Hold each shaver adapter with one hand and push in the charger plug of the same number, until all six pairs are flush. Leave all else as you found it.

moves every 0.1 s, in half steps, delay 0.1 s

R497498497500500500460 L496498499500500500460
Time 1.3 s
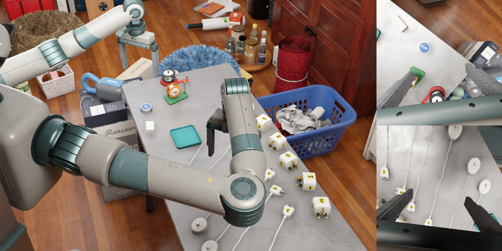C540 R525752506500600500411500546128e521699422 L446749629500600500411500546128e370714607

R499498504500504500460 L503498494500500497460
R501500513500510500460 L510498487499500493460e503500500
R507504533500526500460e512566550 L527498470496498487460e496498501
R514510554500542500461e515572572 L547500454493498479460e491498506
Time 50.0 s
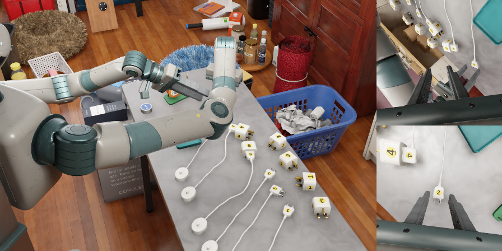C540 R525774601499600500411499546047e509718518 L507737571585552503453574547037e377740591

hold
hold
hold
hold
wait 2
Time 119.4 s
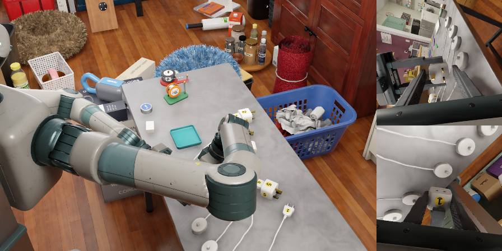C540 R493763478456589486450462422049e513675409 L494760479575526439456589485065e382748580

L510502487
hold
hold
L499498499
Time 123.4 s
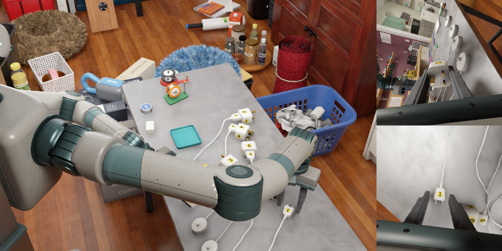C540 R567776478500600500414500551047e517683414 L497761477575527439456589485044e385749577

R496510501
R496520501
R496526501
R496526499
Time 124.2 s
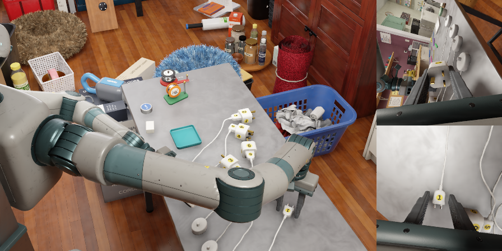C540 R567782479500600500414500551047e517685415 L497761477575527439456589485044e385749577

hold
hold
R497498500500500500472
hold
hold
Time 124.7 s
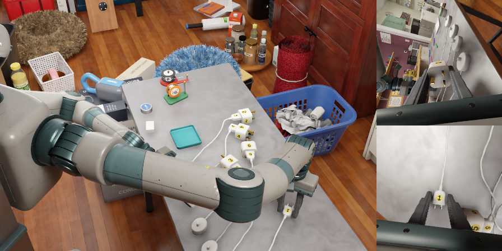C540 R567782479500600500414500551031e517686415 L497761477575527439456589485044e385749577

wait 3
R497486497
R494470494
R489438489500496500500
R476416484500490503500
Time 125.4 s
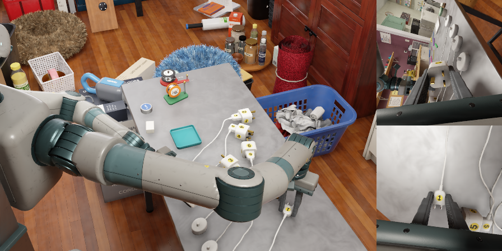C540 R567780478500600500414500551031e517685415 L497761477575527439456589485044e385749577

R449414480499470510500
R421432477497448517500
R401462477498430524500
R395482480498424527500 L499500499
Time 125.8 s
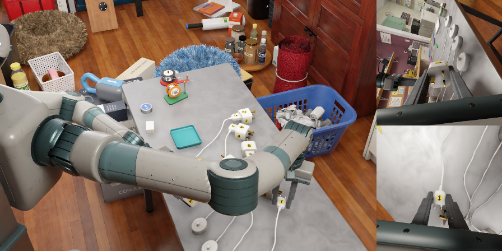C540 R560768475496600499407497538031e514674411 L497761477575527439456589485044e385749577

R394496481501422530500
R394498481504422530500
R394500481508424531500
R394498481511424531500
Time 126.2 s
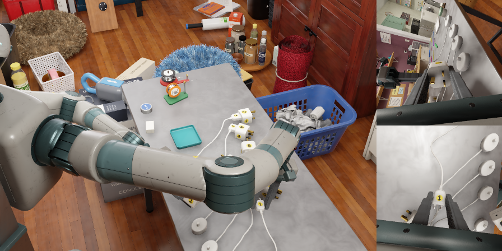C540 R540766471480598493403479487031e511670408 L497762477575527439456589485044e385749577

R394498481513426533500
R395498483515428533500
R398496485517432531500
R402496490518438530500
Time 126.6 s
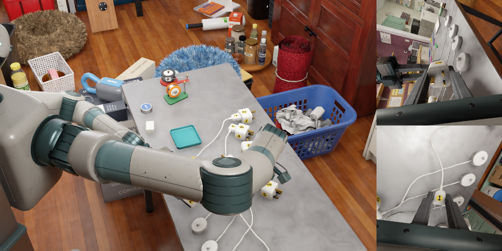C540 R522766468466593489424465445031e510669407 L497761477575527439456589485044e385749577

R414492501515450524500
R426490508513464518500
R446488514
R463490514503492506500
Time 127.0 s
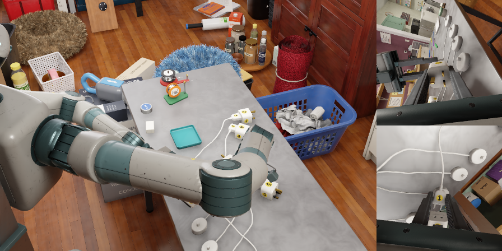C540 R508765468457589485448463423031e509669406 L497761477575527439456589485044e385749577

R480492511
hold
hold
hold
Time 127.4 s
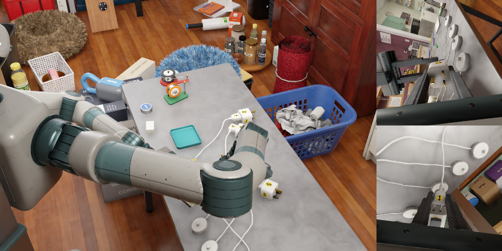C540 R505764470456588485450462422031e510670406 L497761477575527439456589485044e385749577

hold
R496498501
R494498503
R491496506500500497500
R489494508
R486494508
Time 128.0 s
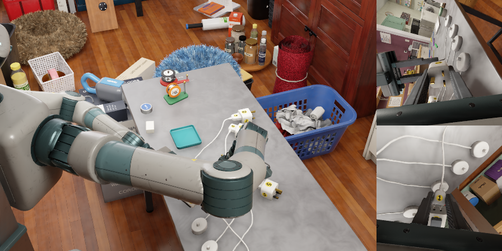C540 R505764471456589485450462422031e510671406 L497761477575527439456589485044e385749577

R486494508
R486494508
R486494508 L500498497
R484494510 L501498496
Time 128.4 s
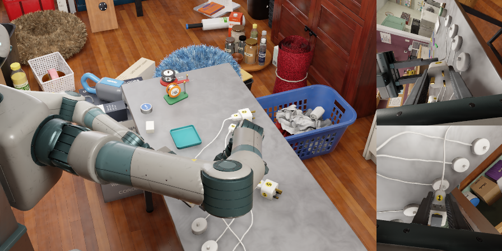C540 R503764472457589485450463422031e510671406 L497761477575527439456589485044e385749577

R484494510 L504500493
R483494511 L506500492
R480492511 L507500490
R477492514 L509500489
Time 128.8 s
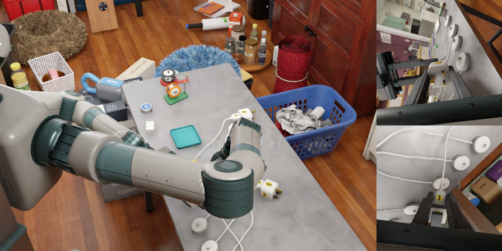C540 R502763473458589484449463422031e511671407 L497761477575527439456589485044e385749577

R479492513 L510500487
R497498500501500501500 L497498497
hold
R499500496501502504500
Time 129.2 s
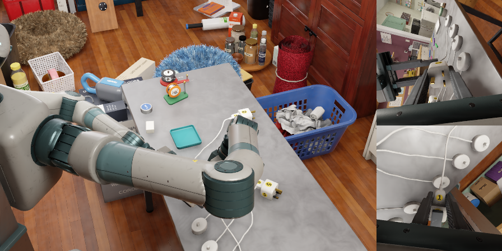C540 R501763474459590483449463422031e511672407 L497761477575526439457589485044e385749577

hold
hold
hold
R497498500503500503500 L497496500500500497519
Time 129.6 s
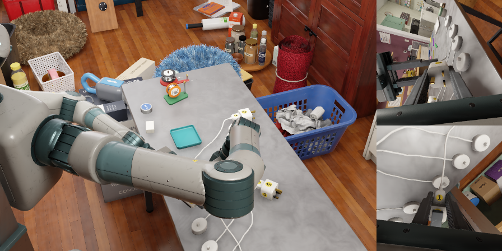C540 R501763473458589484450462422031e511672407 L497761477574527439456588485044e385748576

R497498500
hold
hold
L489496506
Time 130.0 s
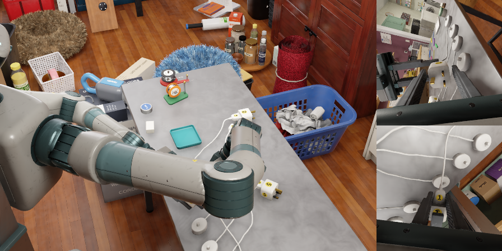C540 R501763473456589485450462422031e511672407 L497761477575526439457589485063e385749576

L472490520
R500498497 L450482538
R510500490 L429472556e446490565
R527502482499506496500 L419468566500500500500e437484573
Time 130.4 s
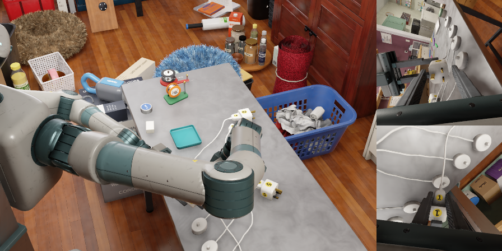C540 R501763473456589485450463422031e511672407 L492760481575526439457589485063e382750579

R557498478496516490500 L423470562e439480569
R589494479490530482500 L438476548e450482555
R623492485486548472500 L456484532
R644496492485564465500 L472490520
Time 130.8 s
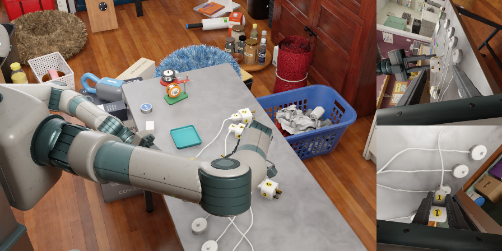C540 R512763470461591487439464429031e509669406 L480755491575526439457589485063e371748591

R656498498486572460500
R658498501489574460500
R660498499493576462500
R657500499496576462500
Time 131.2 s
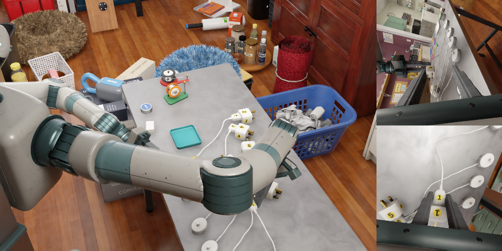C540 R539763470477597493410476464031e510669407 L477754493575527439457589485063e368747594

R650506498499574465500
R630520501502564470500
R598542499503548477500
R562558500503532483500
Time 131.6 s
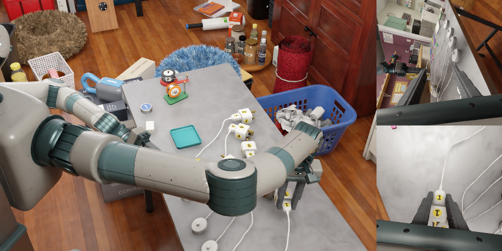C540 R564766470493600499400493505031e513674410 L477754493575527439457589485063e368747594

R530562502
R510554501
R499540501
R497524500
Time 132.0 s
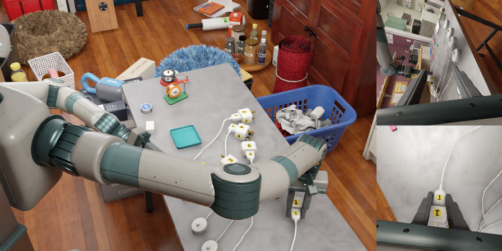C540 R570776470499600500401499515031e515679412 L477754493575527439457589485063e368747594

hold
R496504499
hold
hold
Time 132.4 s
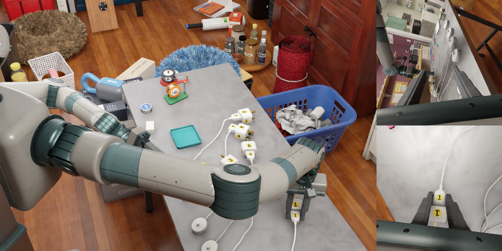C540 R570778470499600500401499515031e515680412 L477754493575526439457589485063e368747594

hold
R499498499500500500500
hold
hold
hold
R497496500
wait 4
R497498500500500500516
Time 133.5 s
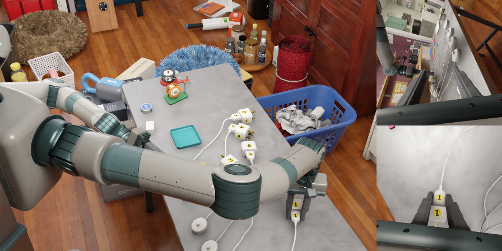C540 R570778470499600500401499515031e515680412 L477754493575526439457589485063e368747594

hold
hold
hold
R497494497
R496486499
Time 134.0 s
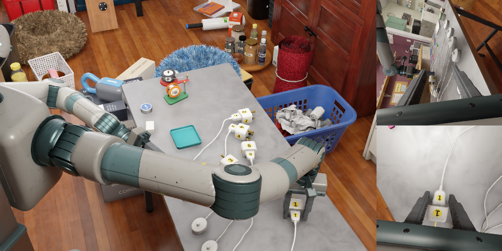C540 R570778470499600500401499515047e515680412 L477754493575526439457589485063e368747594

R496468499
R497442500
R499418499
R499402499
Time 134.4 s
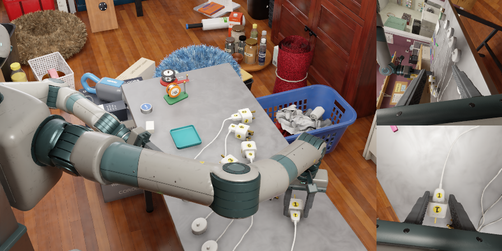C540 R570772470499600500401499515047e515678412 L477754493575526439457589485063e368747594

R497402497
R496412499
R497432497
R499452499
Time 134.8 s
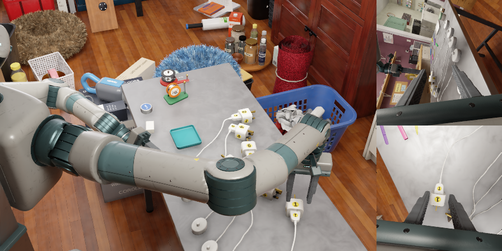C540 R570758470499600500401499515047e513673410 L477754493575526439457589485063e368747594

R499472499
hold
hold
hold
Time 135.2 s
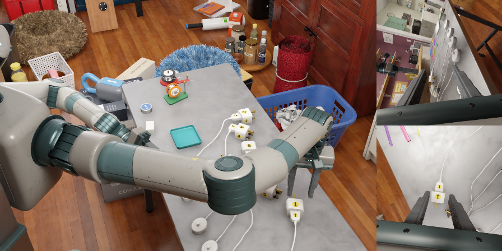C540 R571751470499600500401499515047e512671409 L477754493575526439457589485063e368747594

hold
hold
hold
hold
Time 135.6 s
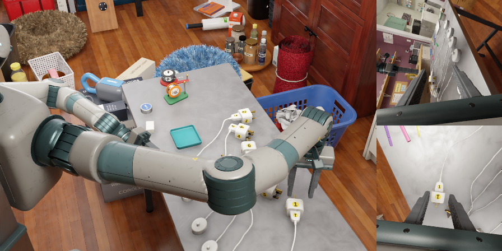C540 R571752470499600500401499515047e512671409 L477754493575526439457589485063e368747594

R496496499
hold
hold
hold
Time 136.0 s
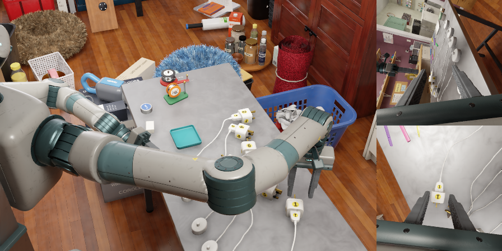C540 R571752470499600500401499515047e512671409 L477754493575526439457589485063e368747594

done
